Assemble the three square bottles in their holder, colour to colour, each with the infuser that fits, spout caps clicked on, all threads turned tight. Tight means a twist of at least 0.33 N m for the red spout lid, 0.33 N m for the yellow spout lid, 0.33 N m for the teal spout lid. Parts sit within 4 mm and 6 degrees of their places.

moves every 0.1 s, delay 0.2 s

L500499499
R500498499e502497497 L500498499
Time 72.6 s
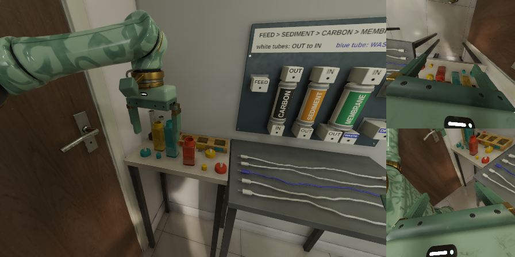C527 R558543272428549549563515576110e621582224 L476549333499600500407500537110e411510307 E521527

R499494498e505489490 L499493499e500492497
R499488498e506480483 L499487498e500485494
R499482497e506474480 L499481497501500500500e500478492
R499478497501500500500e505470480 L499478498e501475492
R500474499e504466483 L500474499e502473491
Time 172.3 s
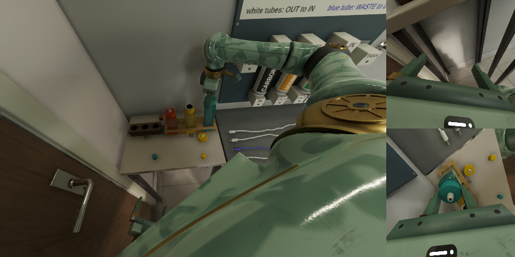C554 R518607366498600502463501407048e586551337 L457678276506539592586545475110e462612170 E461554

R500501500499557500500
R500502500499556501500
R500502499500556501500
R500501499499556501500
R500501499499556501500
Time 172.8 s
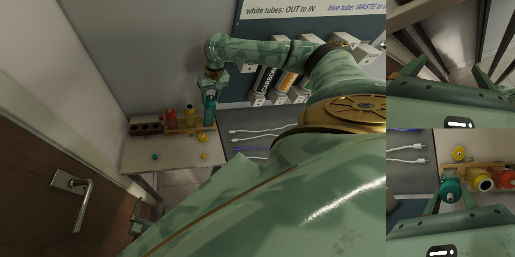C554 R518607366498600502402498481048e586549337 L457678276506539592586545475110e462612170 E461554

R500501499499556501500
R500502499499556501500
R500501499499541501500
R500501499500519501500
hold
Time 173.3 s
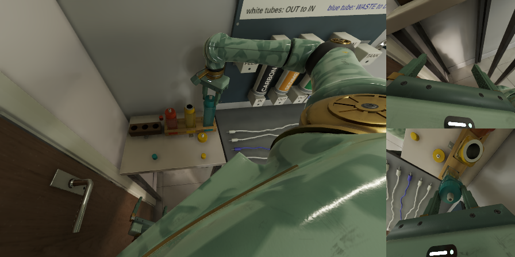C554 R518607366498600502431497572048e586548337 L457678276506539592586545475110e462612170 E461554

hold
R500500500500500500500
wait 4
R500500500500500500514
hold
hold
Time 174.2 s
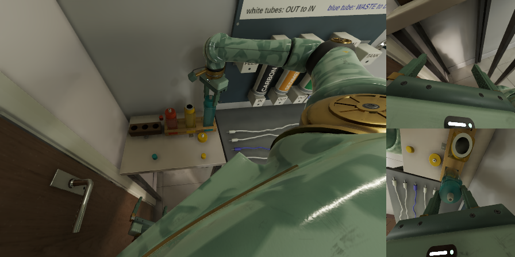C554 R518607366498600502444497583048e586548337 L457678276506539592586545475110e462612170 E461554

hold
R500499499499493502500
R499500499497480504500
R499501499496466504500
R499501499495455504500
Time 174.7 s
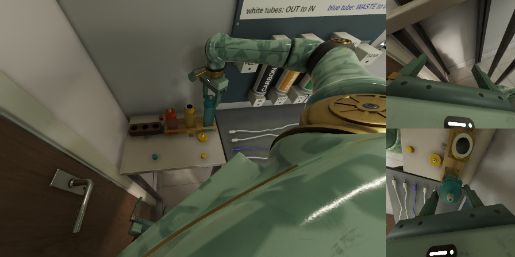C554 R518607366497600501441497581062e587548337 L457678276506539592586545475110e462612170 E461554

R499500499494448503500
R499499499494445502500
R500499499495445501500
R501499500498445500500
R501499500500446500500
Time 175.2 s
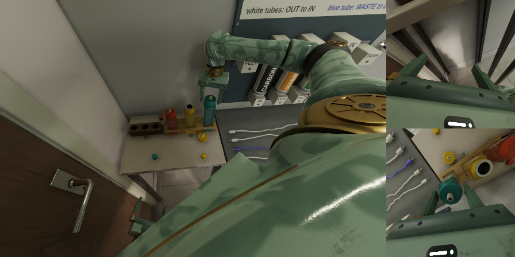C554 R518608366496599490401497515062e585550338 L457678276506539592586545475110e462612170 E461554

R500500500500445500500
R500500499500445500500
R500500500501445500500
R501499500501446500500
R500500500500446500500
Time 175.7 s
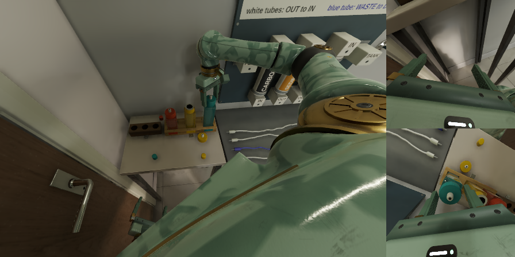C554 R518608365507599491433498425062e580553340 L457678276506539592586545475110e462612170 E461554

R500500501500446500500
R500500500501445500500
R500499500501445500500
R500499500500445500500
R500500501500446500500
